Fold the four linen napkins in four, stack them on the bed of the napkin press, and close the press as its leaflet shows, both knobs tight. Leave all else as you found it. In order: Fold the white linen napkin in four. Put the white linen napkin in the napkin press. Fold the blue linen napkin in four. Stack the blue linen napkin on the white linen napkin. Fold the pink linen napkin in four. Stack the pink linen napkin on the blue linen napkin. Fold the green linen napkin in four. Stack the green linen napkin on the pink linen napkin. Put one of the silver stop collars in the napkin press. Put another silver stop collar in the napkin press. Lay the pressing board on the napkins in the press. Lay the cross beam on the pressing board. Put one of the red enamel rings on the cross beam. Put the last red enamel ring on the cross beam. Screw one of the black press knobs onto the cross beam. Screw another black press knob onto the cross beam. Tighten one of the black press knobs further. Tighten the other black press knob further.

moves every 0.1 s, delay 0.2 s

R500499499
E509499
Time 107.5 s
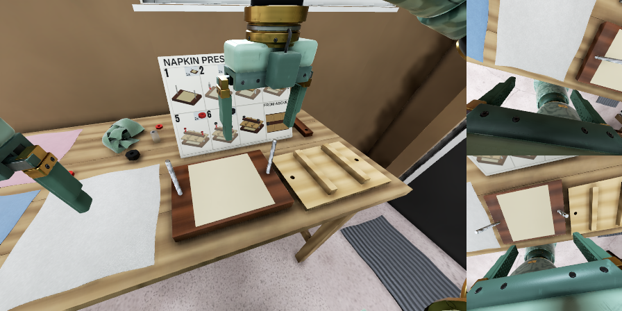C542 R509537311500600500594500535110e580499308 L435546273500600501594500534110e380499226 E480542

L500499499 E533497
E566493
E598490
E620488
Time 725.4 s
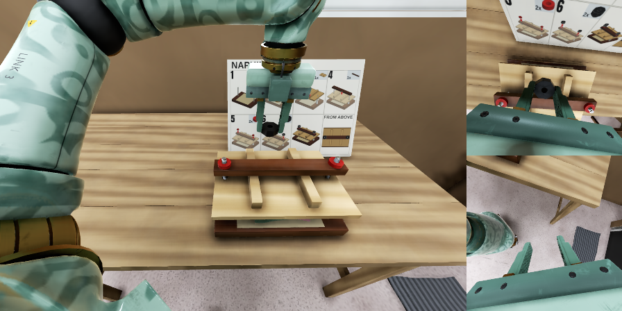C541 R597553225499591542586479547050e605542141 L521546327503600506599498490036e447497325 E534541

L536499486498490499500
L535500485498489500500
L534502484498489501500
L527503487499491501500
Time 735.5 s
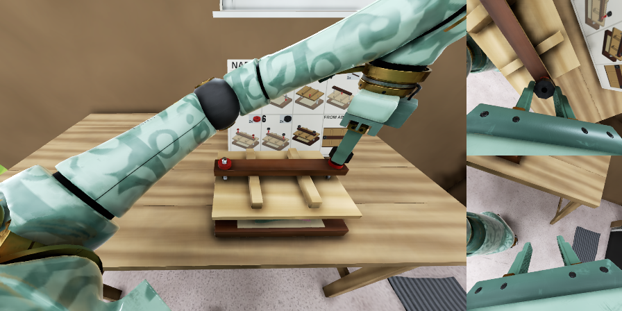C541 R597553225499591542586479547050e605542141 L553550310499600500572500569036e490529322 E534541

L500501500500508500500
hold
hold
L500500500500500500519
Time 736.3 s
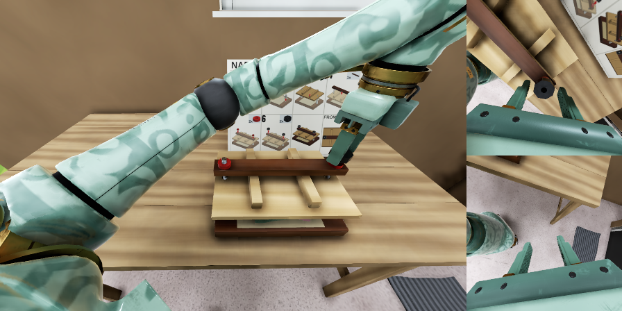C541 R597553225499591542586479547050e605542141 L553550310499600500581500559055e490529322 E534541

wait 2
L499499499500484500500
L499499499500460500500
L499499500500446500500
L499499500500443500500
L499499500501443500500
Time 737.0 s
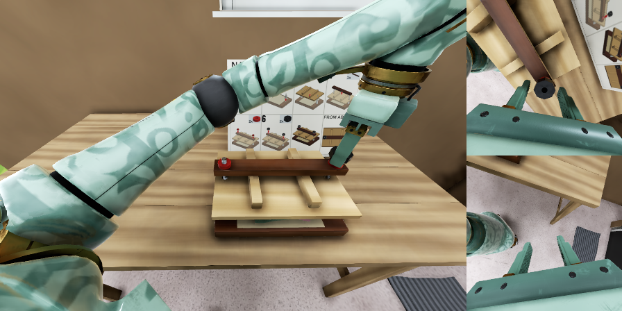C541 R597553225499591542586479547050e605542141 L553550310499600500551501586055e488525322 E534541

L499499499501442501500
L499499499500443500500
L500499500500442500500
L500500500500442500500
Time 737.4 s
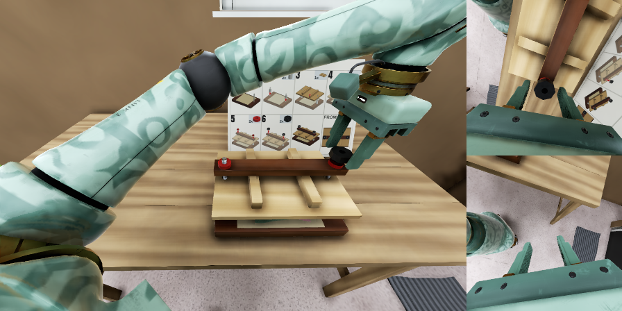C541 R597553225499591542586479547050e605542141 L553550310499600500476500597055e485517322 E534541

L500499499500442500500
L499499499501442500500
L499499500501442500500
L499499499500443500500
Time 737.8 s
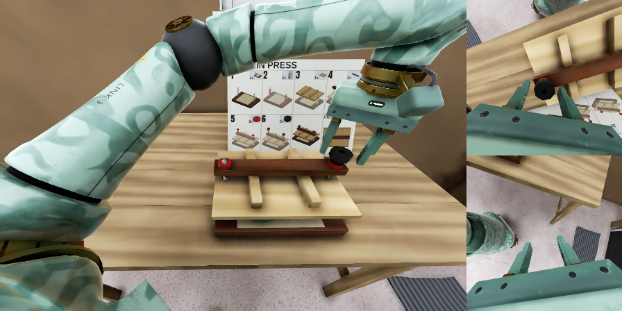C541 R597553225499591542586479547050e605542141 L553550310500600499405500531055e481506319 E534541

L500499499500443501500
L500499500500458501500
L500499500500482500500
L499500500
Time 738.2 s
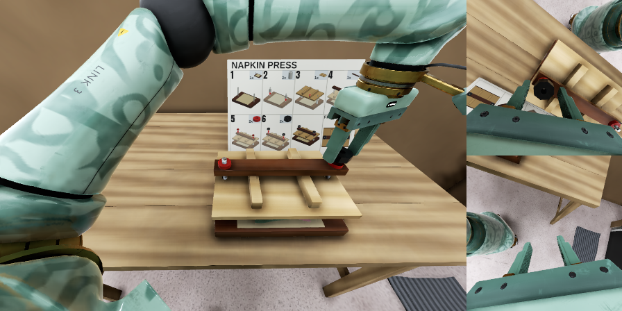C541 R597553225499591542586479547050e605542141 L553550310500600500415500448055e480498315 E534541

hold
hold
L500499499500500500497
hold
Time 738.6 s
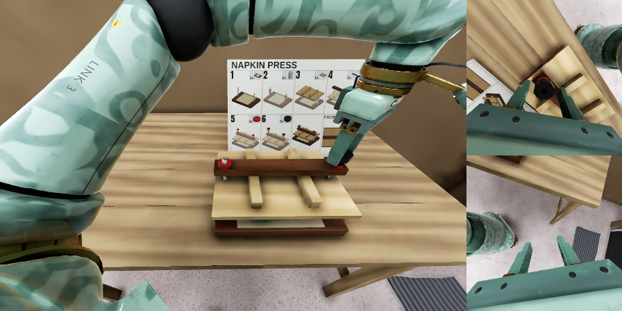C541 R597553225499591542586479547050e605542141 L553550310500600499419500441055e480498315 E534541

L499499499500501500497
L499499500500501500497
L499500500500500500497
L500500499500500500497
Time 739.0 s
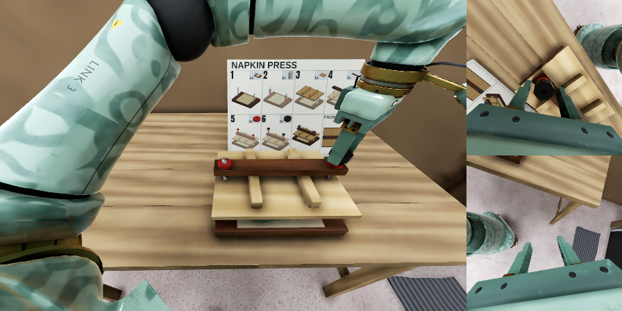C541 R597553225499591542586479547050e605542141 L553550310500600499419499441049e480498315 E534541

L500499499500500500497
L499499500500500500497
L499500500500500500497
L500500500500500500497
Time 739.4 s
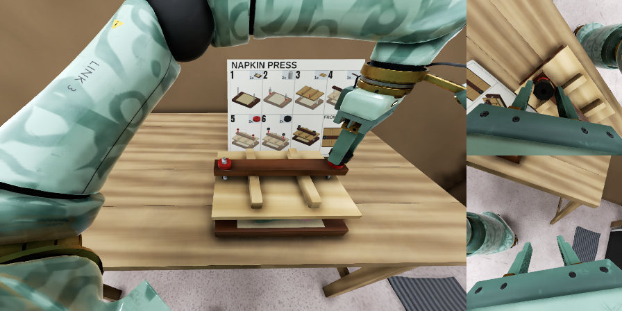C541 R597553225499591542586479547050e605542141 L553550310500600499419499441043e480498315 E534541

L500499499500500500497
L499499499500500500497
L499499500500500500497
L499499500500500500497
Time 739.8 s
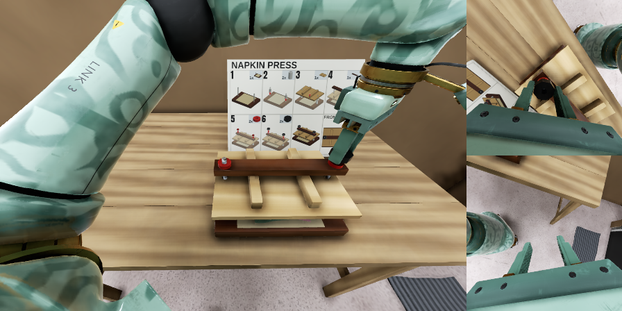C541 R597553225499591542586479547050e605542141 L553550310500600499419499441038e480498315 E534541

hold
L499499499500500500497
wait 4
L499499499500504500500
L499499499500518500500
L500499500500532499500
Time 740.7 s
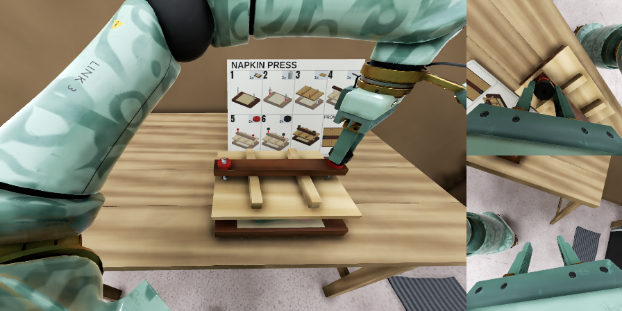C541 R597553225499591542586479547050e605542141 L553550310500600499418499443037e480498315 E534541

L500499500500538499500
L500499500500539499500
L500499500500539499500
L500499500500539499500
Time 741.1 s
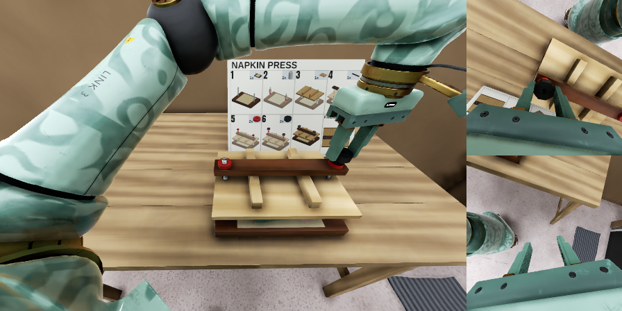C541 R597553225499591542586479547050e605542141 L553550310499600499400499493037e481504319 E534541

L499499500499539499500
L499499500499539499500
L499499500500538499500
L500499500500538499500
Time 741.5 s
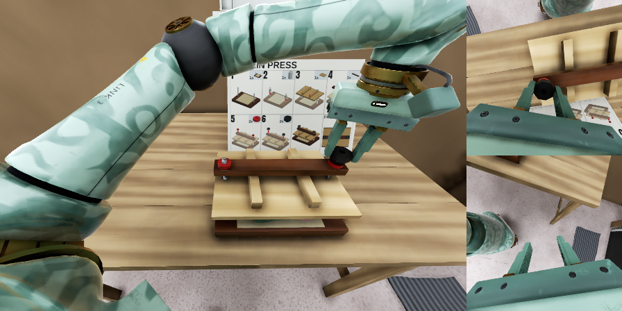C541 R597553225499591542586479547050e605542141 L552550310499600499411500545037e482509321 E534541

L499499500499539499500
L499499500499539499500
L499499500500538499500
L499499500500538499500
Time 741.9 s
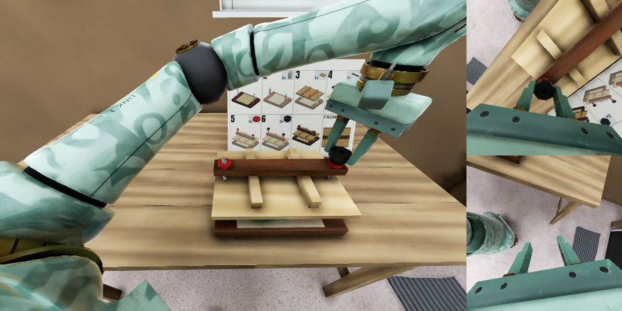C541 R597553225499591542586479547050e605542141 L552551310499600500458500591037e484517322 E534541

L499499500499538500500
L499499500499539500500
L499499500499539499500
L499499500499538499500
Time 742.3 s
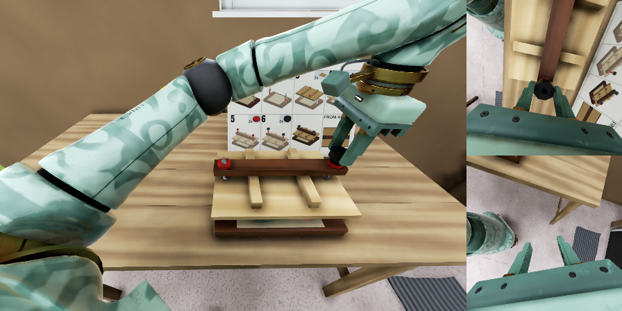C541 R597553225499591542586479547050e605542141 L552551311498600500516500599037e486523323 E534541

L499499500499538499500
L500499500499538500500
L500499500500535500500
L500499499500521499500
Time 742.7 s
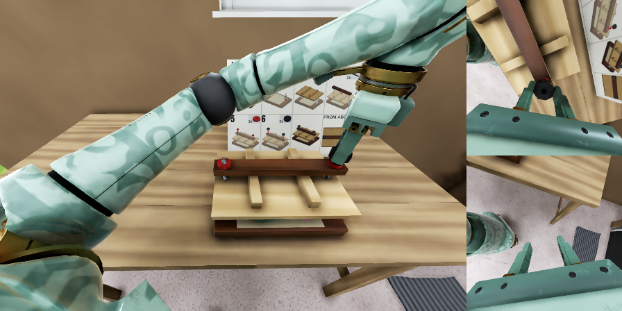C541 R597553225499591542586479547050e605542141 L552551311499600500569501573037e488527322 E534541

hold
L499499499
hold
L499499499500500500519
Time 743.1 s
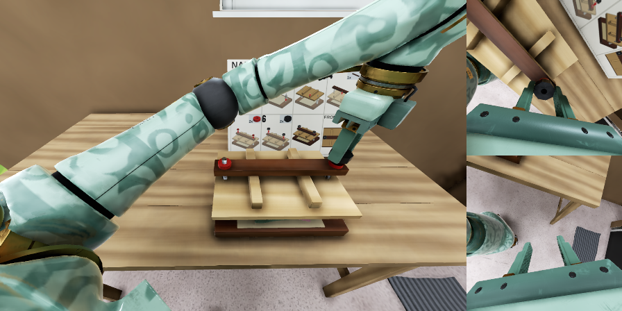C541 R597553225499591542586479547050e605542141 L552551311499600500581500559037e489529322 E534541

hold
hold
L500500500
hold
hold
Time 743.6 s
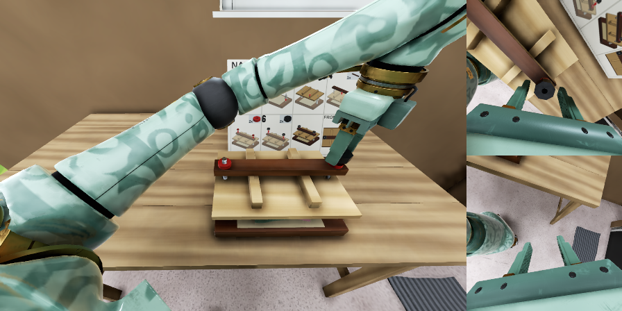C541 R597553225499591542586479547050e605542141 L552551311499600500581500559056e489529322 E534541

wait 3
L499499500
hold
hold
L499500499
L499500499500484500500
L500499499500460500500
L500498500500446500500
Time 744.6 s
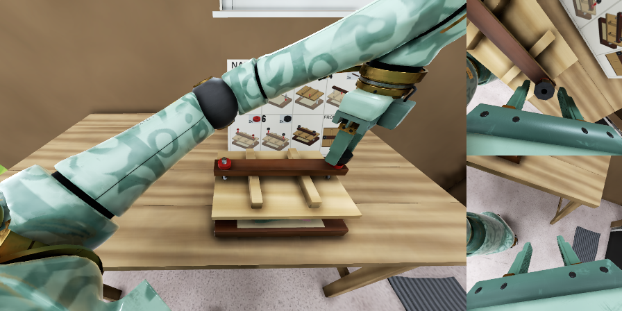C541 R597553225499591542586479547050e605542141 L552551311499600500579500561056e488528322 E534541

L500499500500443500500
L500500500501443500500
L500499500501442500500
L499499499500441500500
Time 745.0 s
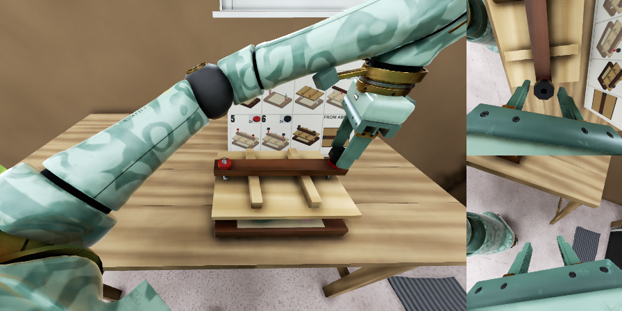C541 R597553225499591542586479547050e605542141 L552551311499600500521500598056e486522323 E534541

L499499499500442500500
L500499499500443500500
L500499499500442500500
L499499499500442501500
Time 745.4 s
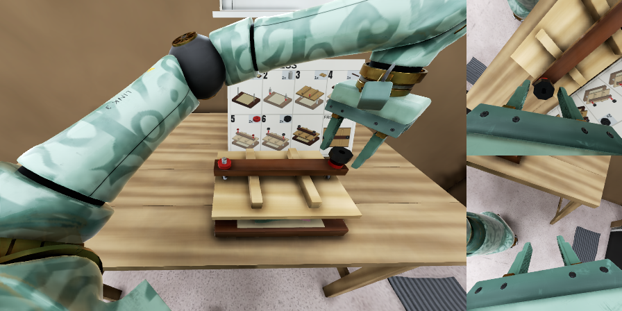C541 R597553225499591542586479547050e605542141 L552551311499600500436500577056e483512321 E534541

L499499500500442501500
L500499500501442500500
L500499499501443500500
L499499499500458500500
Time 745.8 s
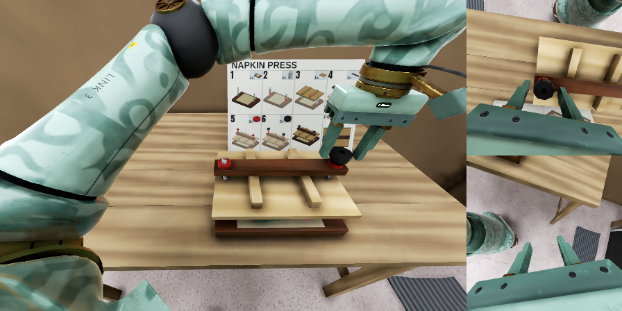C541 R597553225499591542586479547050e605542141 L553551311499600499400499498056e481503318 E534541

L499499499500482500500
hold
hold
hold
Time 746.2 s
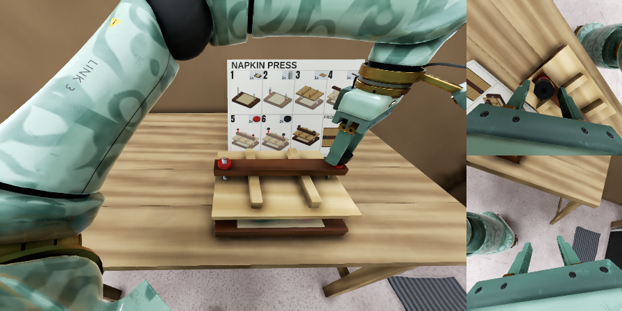C541 R597553225499591542586479547050e605542141 L553551311500600499419500441056e480497315 E534541

L500500500500500500497
hold
L499500499500500500497
L499499499
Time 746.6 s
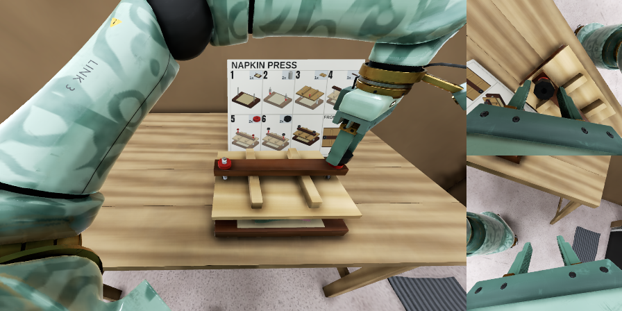C541 R597553225499591542586479547050e605542141 L553551311500600499419500441053e480497315 E534541

L500499500500501500497
hold
L499500499500500500497
L499499499
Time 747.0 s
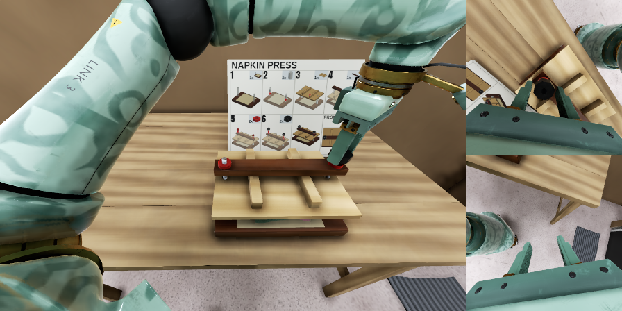C541 R597553225499591542586479547050e605542141 L553551311500600499419500442047e480498315 E534541

L499499500500500500497
L500499500
L500499500500500500497
hold
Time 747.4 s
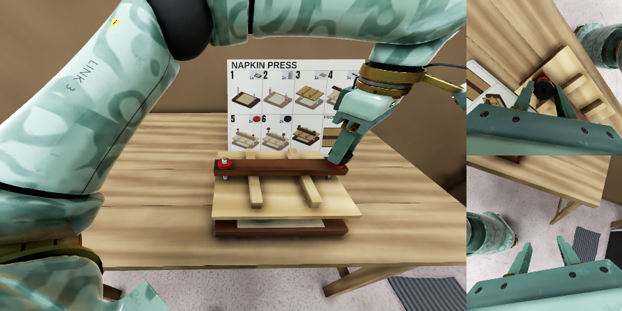C541 R597553225499591542586479547050e605542141 L553551310500600499419499441041e480498315 E534541

L499500500500500500497
hold
L499500499500500500497
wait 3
L500499500
hold
hold
L499499500500504500500
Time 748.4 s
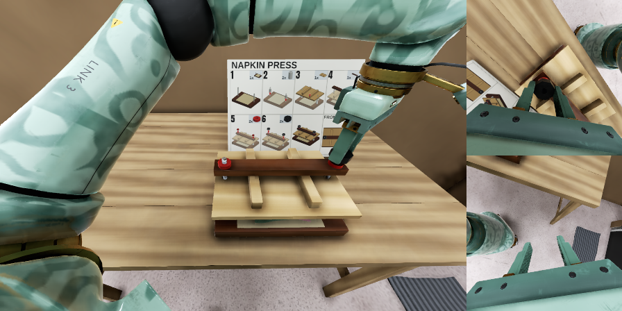C541 R597553225499591542586479547050e605542141 L553551310500600499419499441037e480498315 E534541

L499499499500518500500
L499499499500532500500
L499499499500538500500
L499499499500539500500
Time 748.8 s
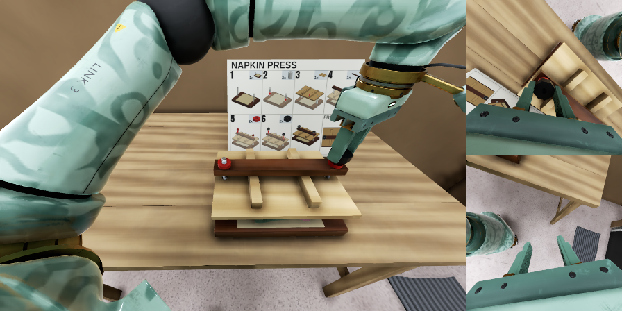C541 R597553225499591542586479547050e605542141 L553551310500600499406499465037e480500317 E534541

L500499499499538499500
L500499499499539499500
L499499500500539500500
L499499500500538500500
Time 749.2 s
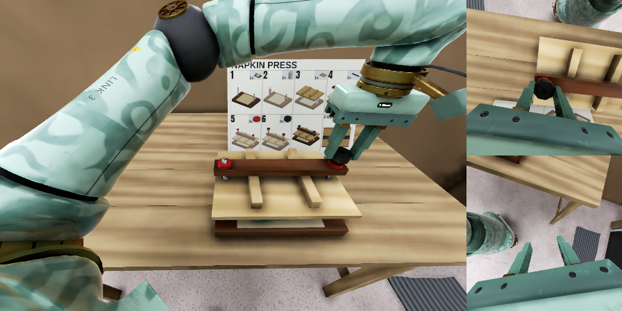C541 R597553225499591542586479547050e605542141 L553551310499600499403499524037e482507320 E534541

L499499500499538499500
L499499500499538499500
L499499500500538500500
L499499500500539500500
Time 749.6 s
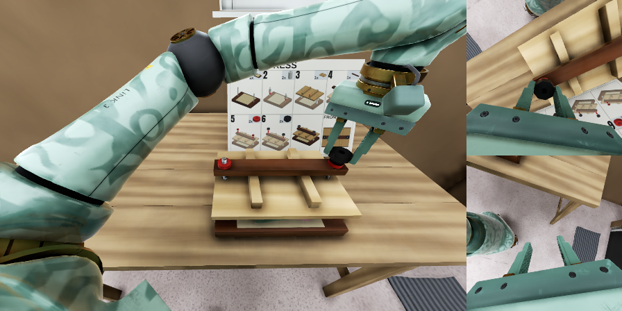C541 R597553225499591542586479547050e605542141 L552551310499600500433500574037e483514322 E534541

L499499500499539499500
L499499500499539499500
L499499499500538500500
L499499499500538500500
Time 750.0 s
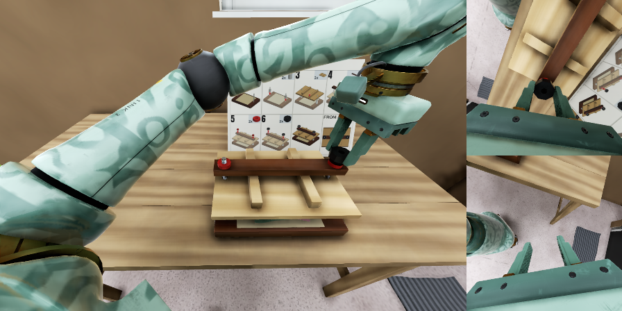C541 R597553225499591542586479547050e605542141 L552551311499600500487500599037e485520323 E534541

L499499499499538500500
L499499499499538500500
L499499500499539499500
L499499500499539500500
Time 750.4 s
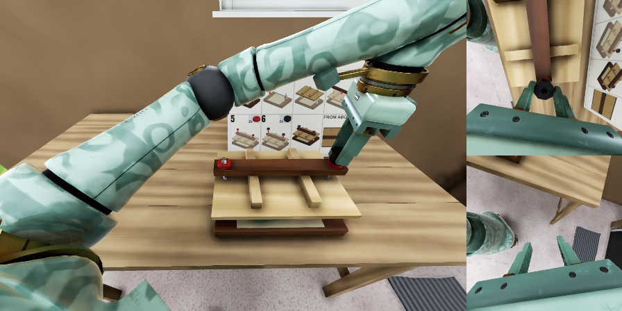C541 R597553225499591542586479547050e605542141 L552551311499600501537500593037e487524323 E534541

L499499500500534500500
L499499499500520500500
hold
hold
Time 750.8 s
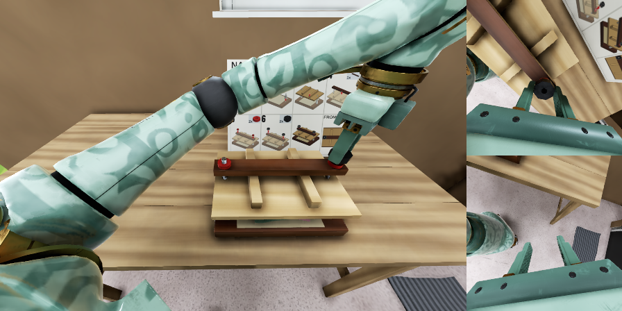C541 R597553225499591542586479547050e605542141 L552551311499600501581500559037e489528322 E534541

L499499499500500500519
hold
hold
hold
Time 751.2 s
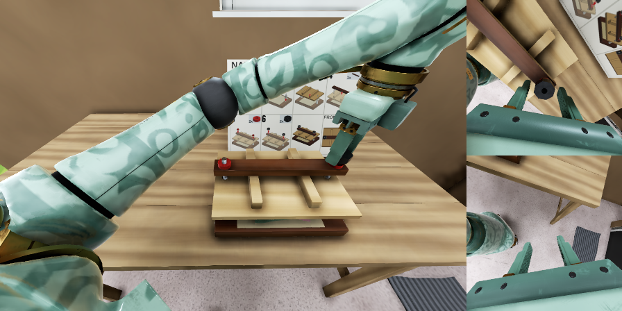C541 R597553225499591542586479547050e605542141 L552551310499600501582500558056e489528322 E534541

L500500500500494500500
L500500500500472500500
L499499500500452500500
L499499500501443500500
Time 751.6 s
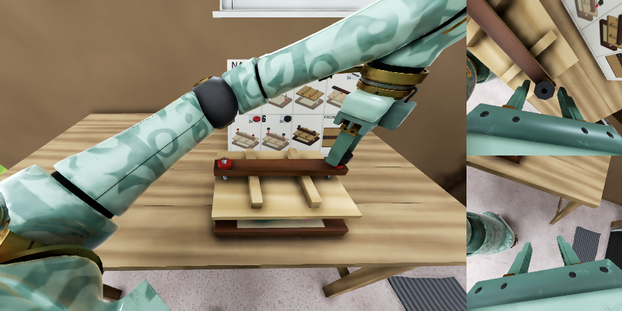C541 R597553225499591542586479547050e605542141 L552551311499600501569500572056e488527322 E534541

L500499499501442500500
L500499499500443500500
L499499500500442500500
L499499500500442500500
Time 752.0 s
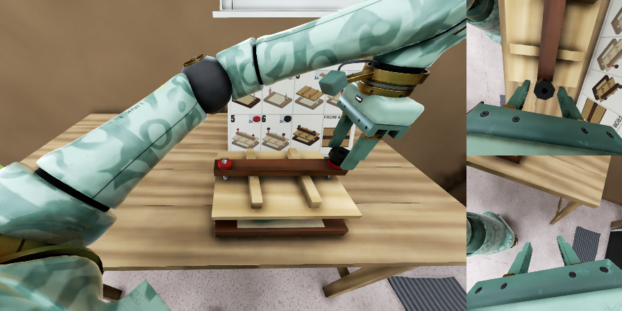C541 R597553225499591542586479547050e605542141 L553551311498600500488499599056e485518322 E534541

L499499499500442500500
L500499499500442500500
L500499499500443500500
L500499499501442501500
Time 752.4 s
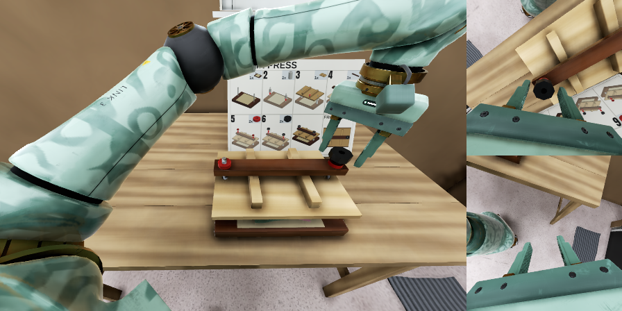C541 R597553225499591542586479547050e605542141 L553551311499600499415500552056e482509320 E534541

L499499499500442501500
L499499500500443500500
L499499500501448500500
L500499499501469501500
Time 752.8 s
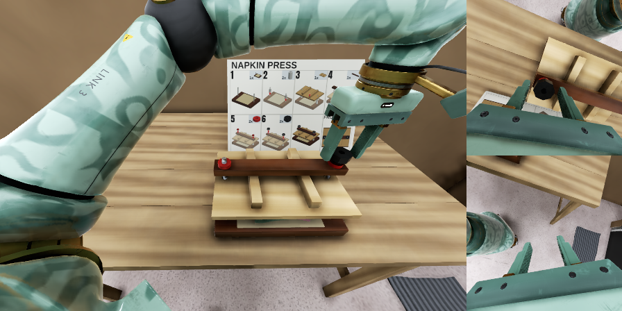C541 R597553225499591542586479547050e605542141 L553551311500600498406499466056e480500317 E534541

L500499499500491500500
L500500500
hold
hold
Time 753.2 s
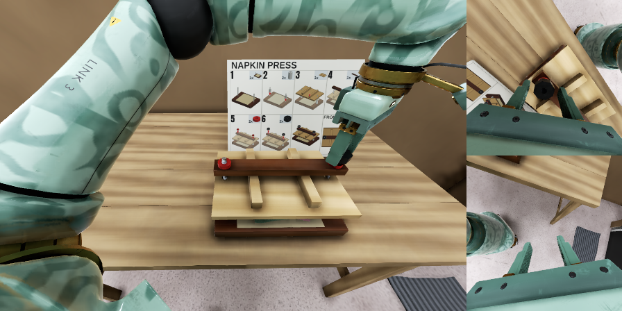C541 R597553225499591542586479547050e605542141 L553551311500600499419500441056e480497315 E534541

L500499499500500500497
hold
L499500500500500500497
L499500500500500500497
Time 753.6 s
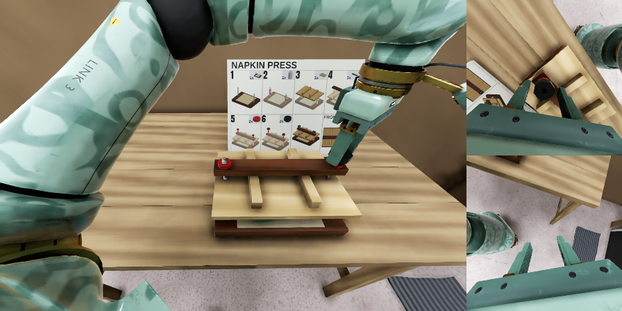C541 R597553225499591542586479547050e605542141 L553551310500600499419500441053e480497315 E534541

L499499499500500500497
L499499499500500500497
L500499500500500500497
L500500500500500500497
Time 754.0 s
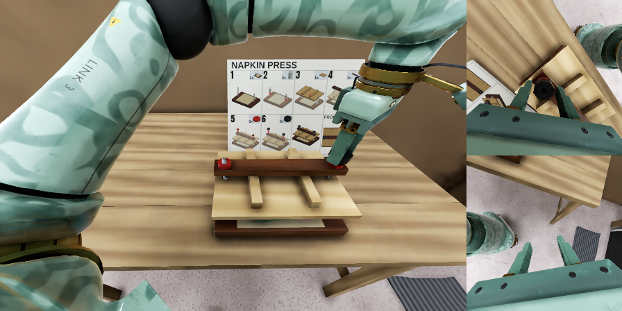C541 R597553225499591542586479547050e605542141 L553551310500600499419500441047e480497315 E534541

L500500499500500500497
L499499499500500500497
L499499500500500500497
L499500500500500500497
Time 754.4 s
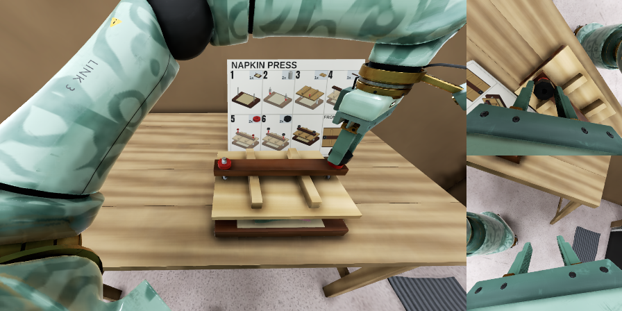C541 R597553225499591542586479547050e605542141 L553551310500600499419499441041e480497315 E534541

L500500500500500500497
L499499499500500500497
L499499499
L499499499500500500497
hold
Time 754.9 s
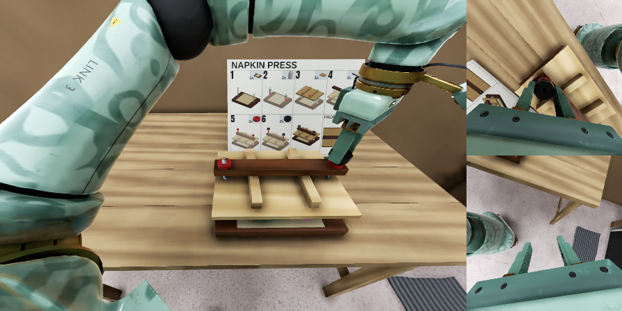C541 R597553225499591542586479547050e605542141 L553551310500600499419500441037e480497315 E534541

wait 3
L500499499500504500500
L499499499500519500500
L499499499500533500500
L499499500500538500500
L500499500499539500500
